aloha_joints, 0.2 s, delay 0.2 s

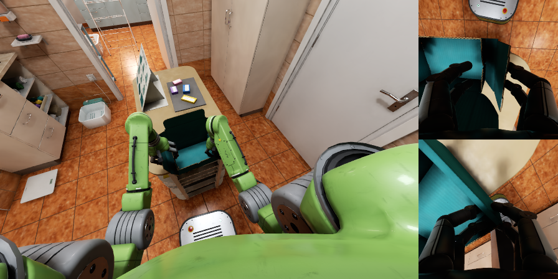R joints -10 -30 72 65 129 137 -102, 434 -134 913, 0 0 -100, -50 -87 0, 9, tips 18 -13 142, 18 12 143, -18 14 143, -18 -8 141. L joints -9 -32 88 57 68 -149 -7, 439 109 988, -1 -11 -99, -16 98 -11, 56, tips 19 36 147, 18 -36 147, -18 -36 147, -18 36 147. Torso joints 769. Base. Head -14 57. Camera 100 -17 1603, 53 -13 -84, -24 -97 0
[-0.165, -0.550, 1.536, 0.996, 1.189, -2.599, -0.130, 0.44, 0.019, 0.036, 0.147, 0.018, -0.036, 0.147, -0.018, -0.036, 0.147, -0.018, 0.036, 0.147, -0.177, -0.521, 1.256, 1.136, 2.243, 2.384, -1.774, 0.07, 0.018, -0.013, 0.142, 0.018, 0.012, 0.143, -0.018, 0.014, 0.143, -0.018, -0.008, 0.141, 0.769, 0.000, 0.000, 0.000, -0.245, 0.993]

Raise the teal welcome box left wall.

[-0.380, -0.409, 1.539, 0.846, 1.063, -2.596, 0.033, 0.44, 0.019, 0.036, 0.147, 0.018, -0.036, 0.147, -0.018, -0.035, 0.147, -0.018, 0.036, 0.147, -0.178, -0.524, 1.257, 1.140, 2.244, 2.383, -1.772, 0.00, 0.019, 0.006, 0.132, 0.016, -0.015, 0.127, -0.020, -0.014, 0.127, -0.019, 0.014, 0.128, 0.769, 0.000, 0.000, 0.000, -0.244, 0.993]
